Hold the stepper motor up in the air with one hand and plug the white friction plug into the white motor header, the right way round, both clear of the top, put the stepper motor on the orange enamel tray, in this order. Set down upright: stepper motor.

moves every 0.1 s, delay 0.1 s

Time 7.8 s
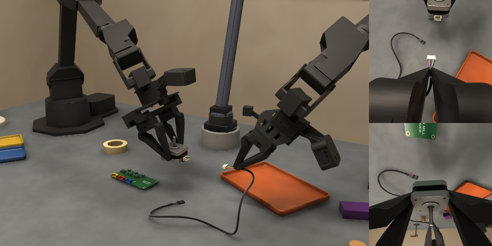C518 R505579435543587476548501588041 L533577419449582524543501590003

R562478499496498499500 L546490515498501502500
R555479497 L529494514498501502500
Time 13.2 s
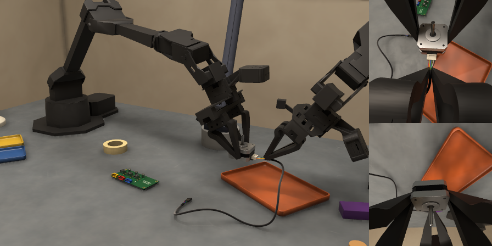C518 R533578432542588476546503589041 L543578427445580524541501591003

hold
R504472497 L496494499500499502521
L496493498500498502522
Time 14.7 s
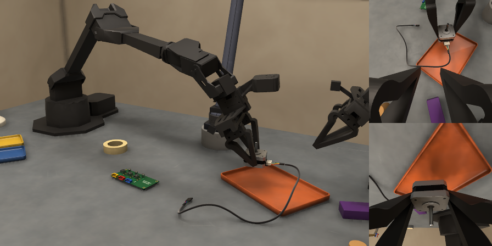C518 R543586439549586487523502597041 L564566416445580523540502592029

R520507506498493495500 L504496499
R512507502
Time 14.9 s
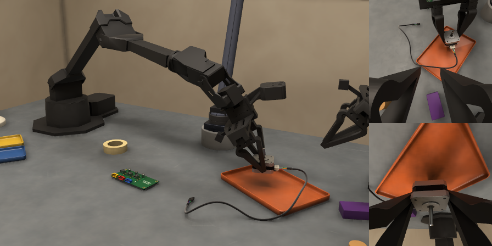C518 R546590441551586491516501599041 L566566416445580524540501592029

R508503500
R506500499
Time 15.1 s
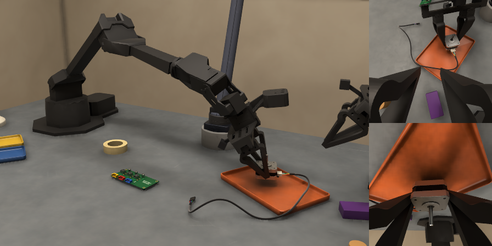C518 R548593441552585491515501599041 L566566416445580524540500591029

R505498500
R505495500
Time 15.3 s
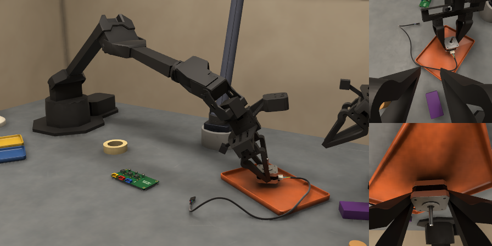C518 R548595441552585491515502599041 L566566416445580524540500591029

hold
hold
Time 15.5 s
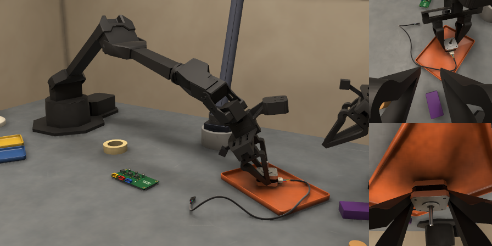C518 R548596441552585491515502599041 L566566416445580524540500591029

hold
hold
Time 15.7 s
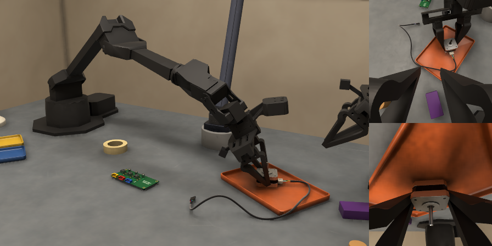C518 R548596441552585491515502599041 L566566416445580524540500591029

hold
hold
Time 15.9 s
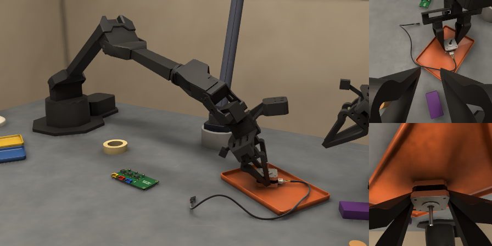C518 R548596441552585491515502599041 L566566416445580524540500591029

hold
hold
